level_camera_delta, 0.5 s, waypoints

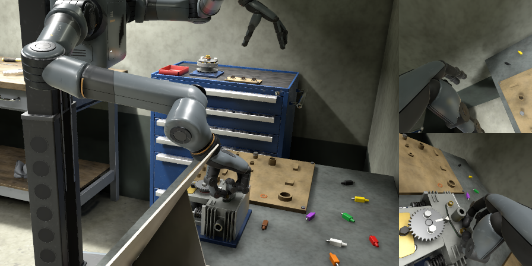R 83 440 873, 4 100 4, 93 -6 36, 0, tips 17 35 107, 25 57 108, 6 44 73, -13 41 65. L 211 160 1391, 0 100 0, -100 0 9, 96, tips 17 13 122, 29 -106 123, 6 -107 125, -18 -107 121. Base. Camera 522, 1 32 95, 100 -4 0

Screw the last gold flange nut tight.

R497502499500570501500t501503499i500496498m500500497r500501497 L501500500 B500500500
